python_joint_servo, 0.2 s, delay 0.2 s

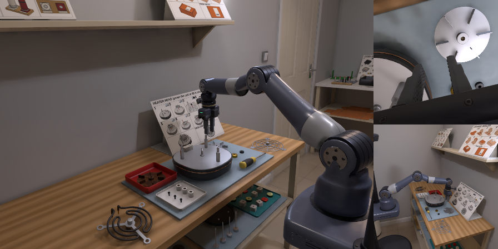R joints 14 66 30 0 84 -16, 696 -154 122, 1 0 -100, 4 -100 0, 34. Torso joints 539. Base. Camera -108 803 571, 67 -67 -31, -72 -69 -5
arm.servo_j([0.237, 1.151, 0.521, -0.001, 1.461, -0.275])
arm.gripper.move(0.034)
torso.move(0.539)
base.move(0.000, 0.000, 0.000)

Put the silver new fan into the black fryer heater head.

arm.servo_j([0.314, 1.249, 0.453, -0.002, 1.431, -0.304])
